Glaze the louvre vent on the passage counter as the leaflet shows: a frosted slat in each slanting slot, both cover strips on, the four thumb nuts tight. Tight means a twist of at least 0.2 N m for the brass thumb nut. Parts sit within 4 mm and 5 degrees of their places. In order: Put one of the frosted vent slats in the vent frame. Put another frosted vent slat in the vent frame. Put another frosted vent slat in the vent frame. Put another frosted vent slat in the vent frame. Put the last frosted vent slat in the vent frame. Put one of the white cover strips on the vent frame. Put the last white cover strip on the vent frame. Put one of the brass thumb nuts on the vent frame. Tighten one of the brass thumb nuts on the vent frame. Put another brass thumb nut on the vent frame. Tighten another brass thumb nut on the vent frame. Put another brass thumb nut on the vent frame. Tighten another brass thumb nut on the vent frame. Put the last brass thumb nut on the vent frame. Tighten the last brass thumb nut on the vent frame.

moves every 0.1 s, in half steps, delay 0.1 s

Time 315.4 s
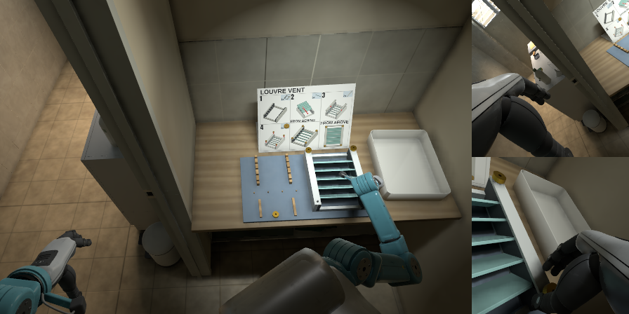C556 R619781396500600500584500554037t514520624i521571626m504572626e620757317 L419660291500600500518500402096t515512623i521394624m504394625e413672232

hold
Rt501502500
hold
R500498500
R500488500
R500476500
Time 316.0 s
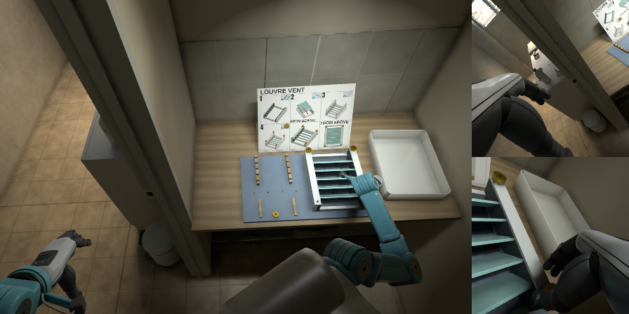C556 R619780396500600500584500554035t515522624i521571625m504572626e620756317 L419660291500600500518500402096t515512623i521394624m504394625e413672232

R500470500
R500472500
R500482500
hold
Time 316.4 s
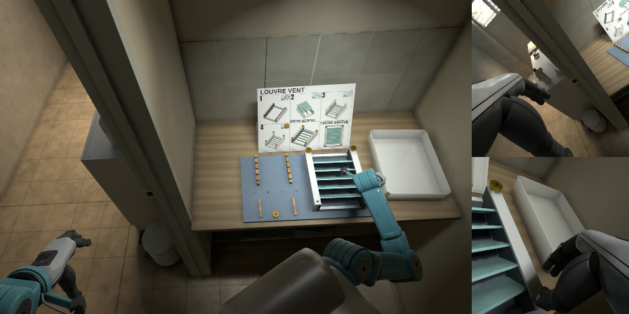C556 R619774396500600501584500554035t515522624i521571625m504572626e621755319 L419659291500600500518500402096t515512623i521394624m504394625e413672232

hold
hold
R504500483
R506504470
R504514473
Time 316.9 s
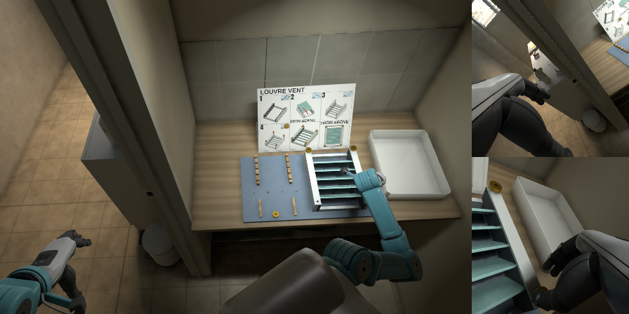C556 R620774394500600500584500554035t515522624i521571625m504572626e621756316 L419660291500600500518500402096t515512623i521394624m504394625e413672232

R502524487
R502530497
R502528501
R500516500
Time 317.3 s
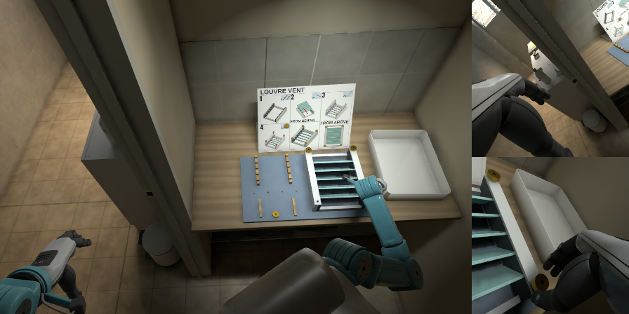C556 R620779392500600500584500554035t515522624i521571625m504572626e620758312 L419660291500600500518500402096t515512623i521394624m504394625e413672232

R498506499
hold
R500500500
hold
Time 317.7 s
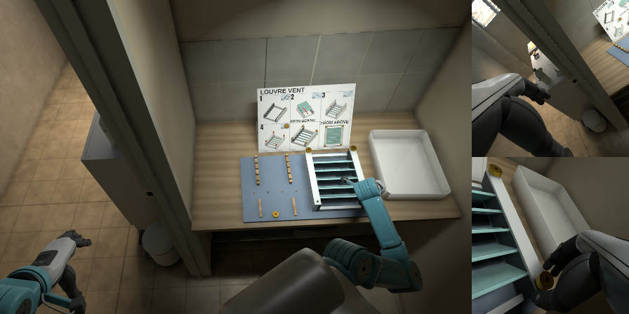C556 R620781392500600500584500554035t515522624i521571625m504572626e620758312 L419659291500600500518500402096t515512623i521394624m504394625e413672232

hold
R500498500
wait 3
R502500501499454502500e521478463
R500500500499408502500
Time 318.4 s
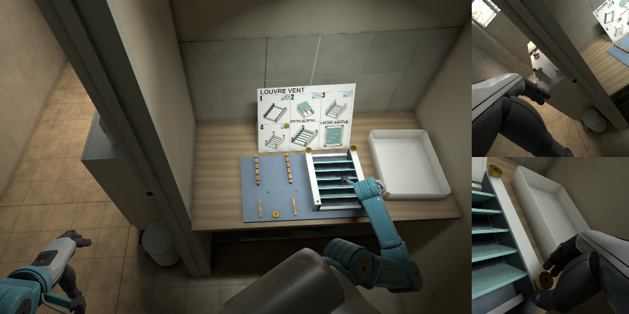C556 R620781392500600500582500557035t515522624i521571625m504572626e621756309 L419660291500600500518500402096t515512623i521394624m504394625e413672232

R500498497500390500500
R501498498503390500500m501499500
R502498501502388501500t500504499i500497499m501498499
R502498501503396502500t500501500i500499500m500499500
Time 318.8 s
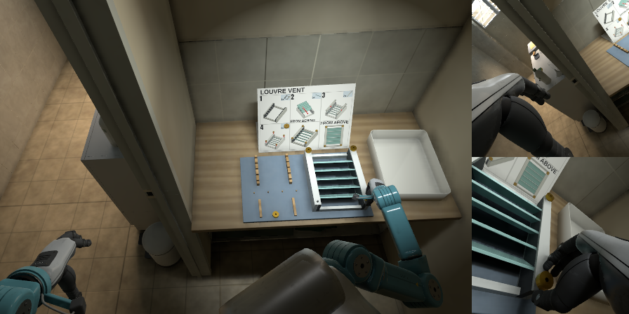C556 R620781391501600499517501599034t515522624i521571625m504571626e629745297 L419660291500600500518500402096t515512623i521394624m504394625e413672232

R502496501503434502500t500505499i500497499m500498499
Rt501509498i499495499m500497499
Rt501512498i499493499m500495499
Rt500497501i500502501m500501501
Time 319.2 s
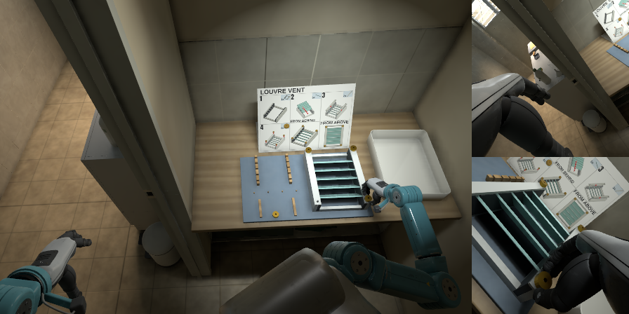C556 R620780392500600500478500597027t515527623i521568624m504569625e631740298 L419659291500600500518500402096t515512623i521394624m504394625e413672232

Rt500494502
Rt500493501i501505501
Rt500501500i500499500m500497500e493514500
Rt500506500i500496500m500495500
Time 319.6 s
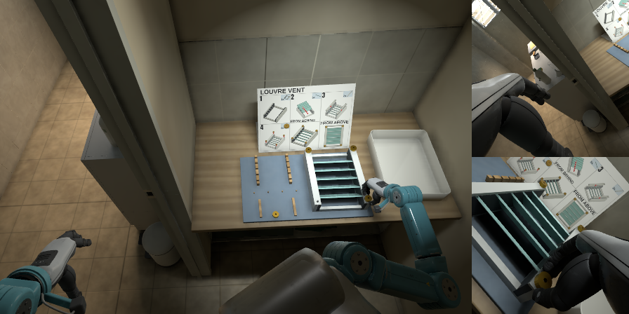C556 R620780392500600500478500598031t515524625i521570625m504570626e631740297 L419660291500600500518500402096t515512623i521394624m504394625e413672232

Ri500495500m500494500
Rt500505500i500496500m500495500
Rt500499500i500495500m500494500
Rt500499500i500495500m500494500
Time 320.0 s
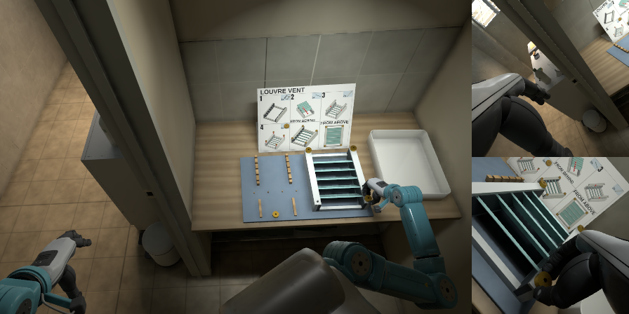C556 R620780391500600500478500598022t515528625i521566625m504564626e630742298 L419659291500600500518500402096t515512623i521394624m504394625e413672231

Rt500502500i500499500m500499500
R501502498t501517495i499492497m500497497
Rt503531489i499484494m500493496
Rt504538483i499477490m501488494
